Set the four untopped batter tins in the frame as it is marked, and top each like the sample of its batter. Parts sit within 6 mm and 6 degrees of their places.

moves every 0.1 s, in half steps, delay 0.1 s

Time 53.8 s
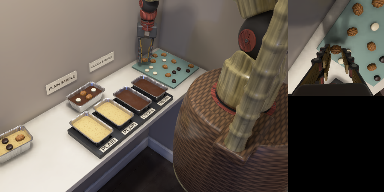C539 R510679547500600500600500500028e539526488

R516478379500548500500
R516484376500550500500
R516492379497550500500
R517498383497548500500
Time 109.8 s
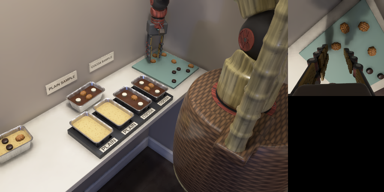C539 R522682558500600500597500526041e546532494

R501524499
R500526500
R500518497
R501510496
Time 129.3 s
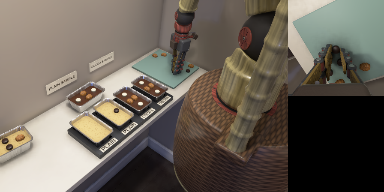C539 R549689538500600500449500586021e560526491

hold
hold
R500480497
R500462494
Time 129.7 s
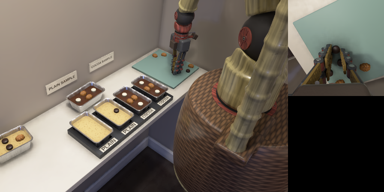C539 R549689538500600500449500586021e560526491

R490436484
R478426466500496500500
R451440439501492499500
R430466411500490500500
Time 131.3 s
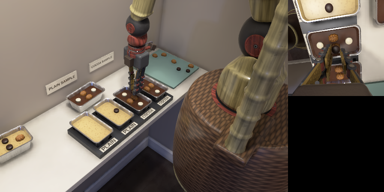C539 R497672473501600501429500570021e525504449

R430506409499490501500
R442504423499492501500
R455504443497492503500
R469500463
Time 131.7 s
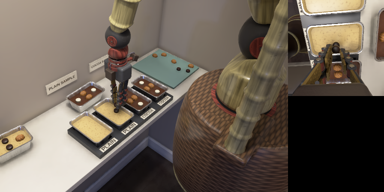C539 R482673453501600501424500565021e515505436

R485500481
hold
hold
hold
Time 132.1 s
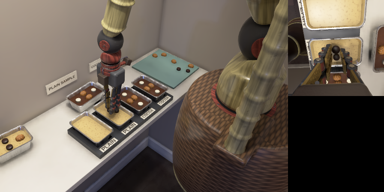C539 R478674448500600500423500564021e512506433

hold
hold
hold
R504498501
hold
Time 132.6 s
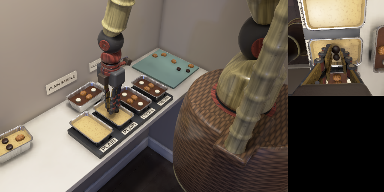C539 R478674448500600500423500564021e512506434

R504496501
hold
hold
R503506500
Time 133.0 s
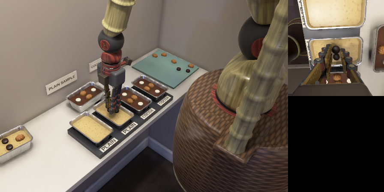C539 R478674449500600500423500564021e512506434

R503516500
R503524500
R501524501
R501520501
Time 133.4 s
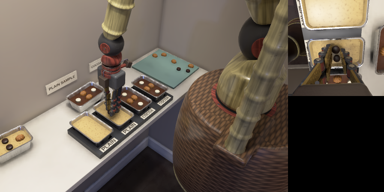C539 R478677448500600500423500564021e510509435

R503510500500500500506
R503502500
hold
hold
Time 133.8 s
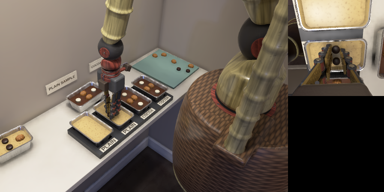C539 R478681449500600500423500564021e509512435

hold
hold
hold
hold
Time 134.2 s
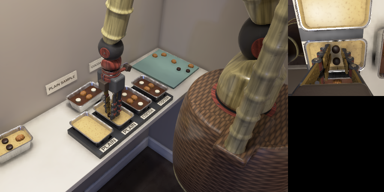C539 R478681449500600500423500564027e509512435

R503478500e510490496
R504460501e521474493
R511438511500504500500e535460493
R522432526500510500508
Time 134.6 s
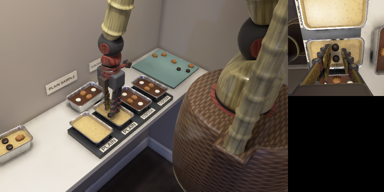C539 R478676449500600500423500564027e511509434

R539452557500528500500
R558482586500544500500
R568500604499552499500
R569504611500554500500
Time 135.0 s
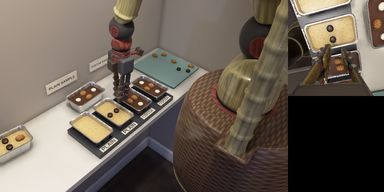C539 R487668462499600500440500580029e521502439

R571506610501554499500
R572506606501554499500
R572504606501554499500
R572504608501556499500
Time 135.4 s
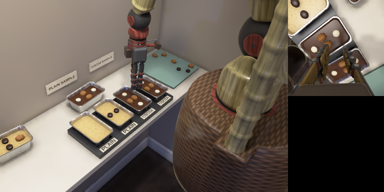C539 R501670484499600499474501597035e530503453

R572504608501554499500
R574506607503554497500
R572508608503554497500
R571510607501554499500
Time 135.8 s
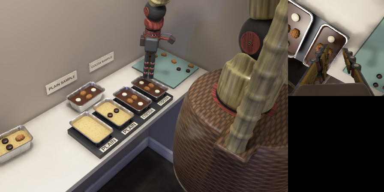C539 R516671507499600499513501599035e539507466

R569514606501554499500
R569518606501554499500
R569520606504554499500
R569522603503554497500
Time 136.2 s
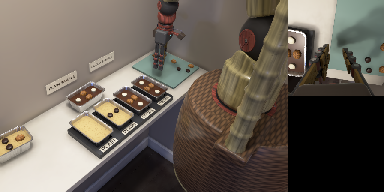C539 R530674529499600499550501587035e549513479

R567520603501552499500
R565520598501550499500
R557516587503544500500
R549514570504538499500
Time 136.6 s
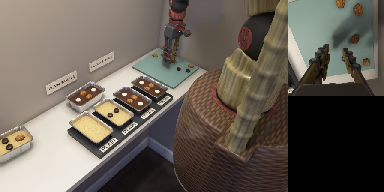C539 R544679551500600499578501563035e557523490

R535508550503528497500
R524504533501518499500
R510500516
hold
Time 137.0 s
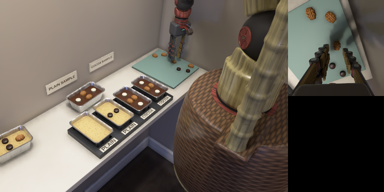C539 R550681561500600499588501548035e562529496

hold
R500496497
hold
hold
hold
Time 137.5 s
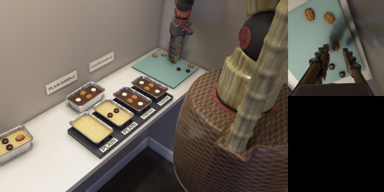C539 R550682561500600500588500548035e562530496

R500496494
hold
R499496496500502500500
hold
hold
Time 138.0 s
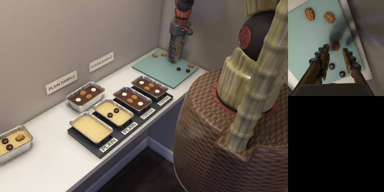C539 R550682561500600500588500548035e562529496

R501504499500498500500
R501514499
R501524499
R500524497503498500500
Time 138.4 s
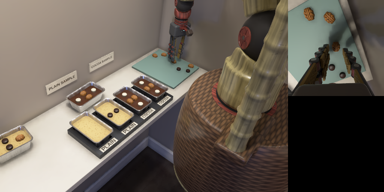C539 R550684561500600499588500548035e562531497

R500520497
R500510497
R500502497500500500500
hold
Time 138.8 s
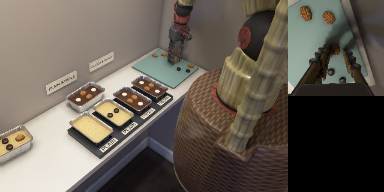C539 R550688561500600500587500549035e562534498

hold
R501496496500500500486
hold
hold
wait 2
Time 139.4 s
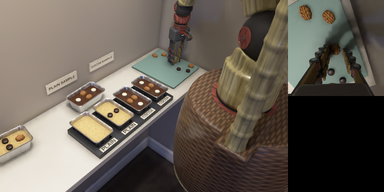C539 R550689561500600500587500549032e562535498

hold
hold
hold
R500480497
R499462496
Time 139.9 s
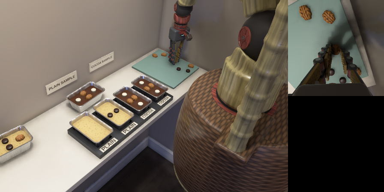C539 R550688561500600500587500549022e562535498

R490436484
R476424464500498500500
R451438433500492500500
R429466404500490500500
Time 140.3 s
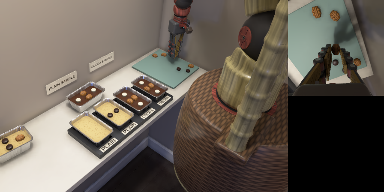C539 R547676556500600501587500550022e561525493

R419486391500488500500
R418488390499488501500
R421488390499488501500
R421488390499488501500
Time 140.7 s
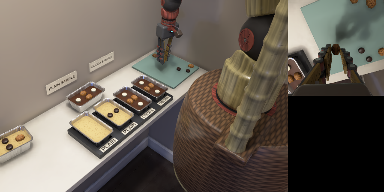C539 R530673534500600501582500557022e552515482

R421492387497488500500
R419494389497488500500
R419498389499488501500
R418500390499488501500
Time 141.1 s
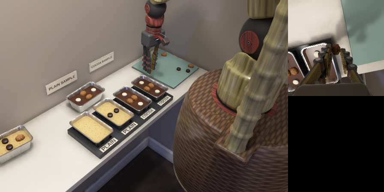C539 R514672512501600501577499564022e540509471

R419502389499488501500
R419504389499488501500
R418502390499488501500
R418502390499488501500
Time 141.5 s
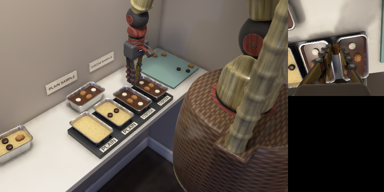C539 R497673489501600501571499570022e529508459

R422502392497488503500
R425502397497490503500
R435500410499490501500
R444500426499492501500
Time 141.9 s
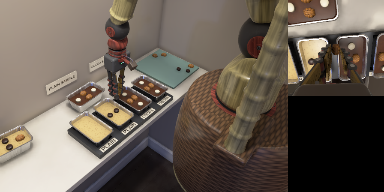C539 R480673467501600501565499576022e517508445

R461500446497494503500
R475500466
R487498484
hold
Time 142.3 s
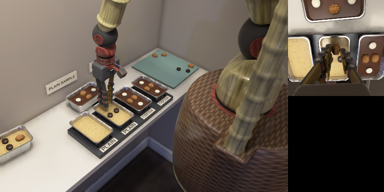C539 R473674457500600501563499578022e512508438

R503498500
hold
hold
hold
R501496501
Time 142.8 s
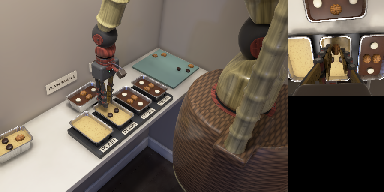C539 R472674456500600500563500578022e511509437

R503496503
hold
hold
hold
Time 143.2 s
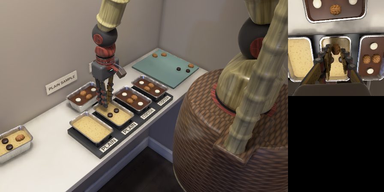C539 R472674457500600500563500578022e512508438

R503506500
R503514500
R503524500
R501526501
R503522500
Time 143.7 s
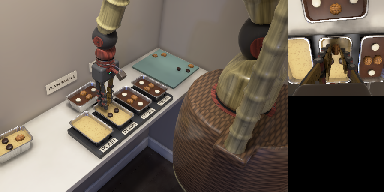C539 R472677457500600500563500578022e510511439

R503510500500500500506
R504502499
hold
hold
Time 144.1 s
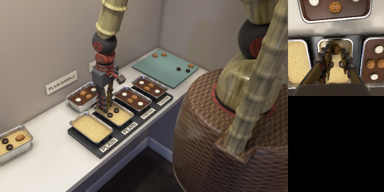C539 R472681457500600500563500578023e508514439

hold
hold
R503480500
R504460504
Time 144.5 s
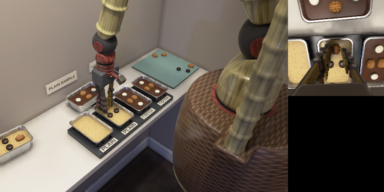C539 R472681457500600500563500578028e508514439

R510436516500498500500
R521430533500496500507
R539452568500494500500
R554484598500490500500
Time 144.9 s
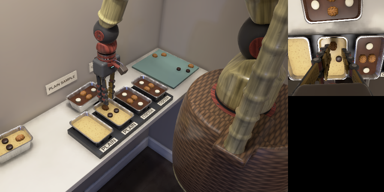C539 R474670460500600500561500579028e515505439

R562504615499488499500
R562506618501488499500
R562506615501488499500
R564504611501488499500
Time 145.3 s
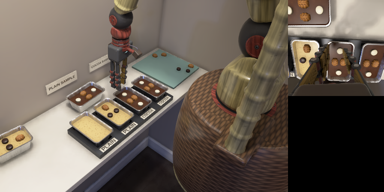C539 R485669482500600499555501583035e523506452

R565504613503488500500
R565506615503488500500
R562508615501488499500
R562508615501488499500
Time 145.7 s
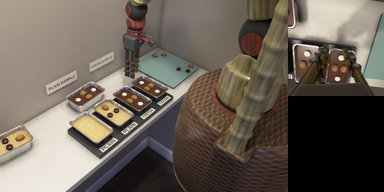C539 R498670505499600499548501588035e531509465

R561510617504490499500
R562512613504490499500
R562514613501488499500
R562516613501488499500
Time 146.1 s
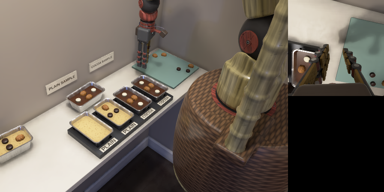C539 R511673530499600499541501591035e539516478

R559518613503488500500
R559518610504488499500
R558518608504488499500
R557516604501490499500
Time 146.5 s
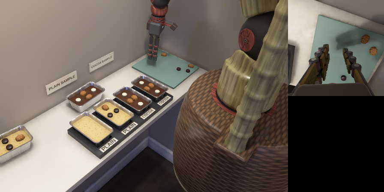C539 R523677553499600499533501595035e547526491

R550514591501490499500
R541512577503492500500
R530508554503494500500
R521502536
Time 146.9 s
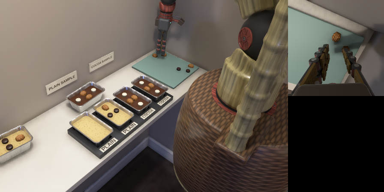C539 R534681573500600499526501597035e554537500

R510498516
hold
hold
R500498497501498499500
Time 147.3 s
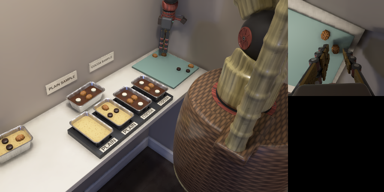C539 R536682578500600499525501597035e555541502

hold
R500496497
hold
hold
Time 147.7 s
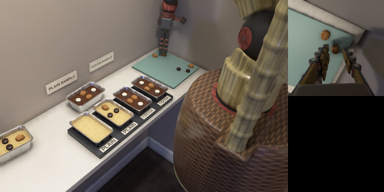C539 R536682579500600500524500597035e555541502

R500496494
R499494493
hold
hold
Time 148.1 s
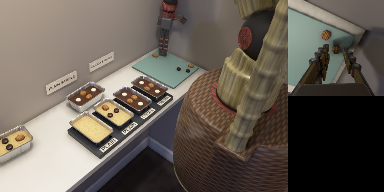C539 R536682578500600500524500597035e555540502

hold
R500504497501498501500
R500514497501494501500
R500524497500494500500
R500526500
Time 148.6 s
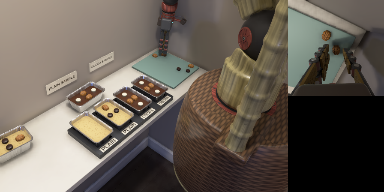C539 R536683578500600500522500598035e555541502

R500520497
R500510497
hold
hold
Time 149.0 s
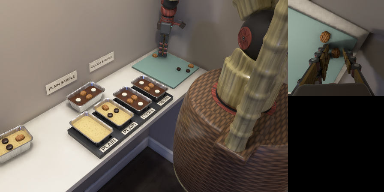C539 R536688578500600500521500598035e555545504

R501496496500500500485
hold
hold
hold
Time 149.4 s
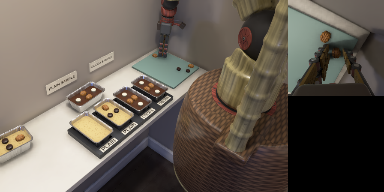C539 R536688578500600500521500598035e555546504

hold
hold
hold
hold
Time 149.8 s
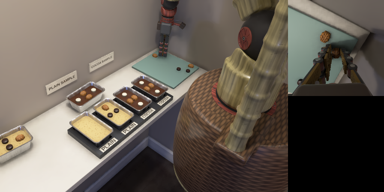C539 R536688578500600500521500598022e555545504

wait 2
R500480497
R499460496
R495432486
R491420467500502500500
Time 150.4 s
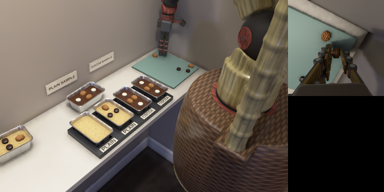C539 R536684578500600500521500598022e555543503

R477434430500508500500
R463464391500512500500
R454488369500514500500
R452492371500514500500
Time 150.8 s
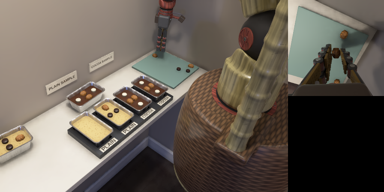C539 R530673561500600501527499596022e552527494

R455492374497514500500
R456492372497512500500
R456492372497512500500
R456494369497514500500
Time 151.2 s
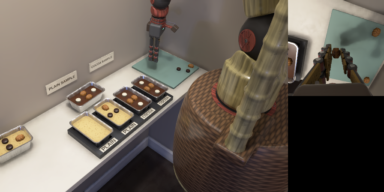C539 R520672535500600501536499593022e546516482

R455494371499514501500
R455496371499514501500
R454498372499512501500
R455500371497512500500
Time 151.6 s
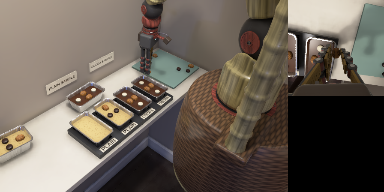C539 R511671508500600501545499589022e538509469

R455500371497514500500
R454502372497514503500
R455502374497514503500
R456504372499514501500
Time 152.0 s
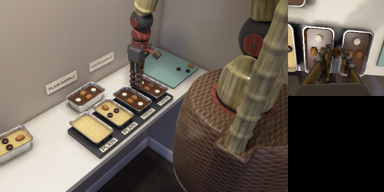C539 R501672482500600501553499585022e530505456

R456504375499512501500
R456502381499512501500
R462502395496512501500
R469502413496510501500
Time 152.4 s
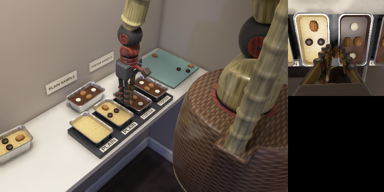C539 R492673457500600502561498579022e521504441

R478500437
R485498459499504501500
R495498480
hold
